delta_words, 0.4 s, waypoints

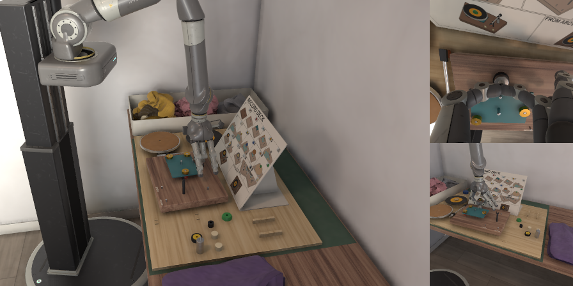R -34 874 1378, 1 100 -3, 33 -3 -94, 0, tips 0 -11 155, 30 112 167, 0 7 157, -30 113 166. Base. Camera 959, 2 50 87, 100 -3 0

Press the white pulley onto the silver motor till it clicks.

R right 1 down 3 tipaway 0 open 1t500516491i500489506m500472481r500490506 B500500500
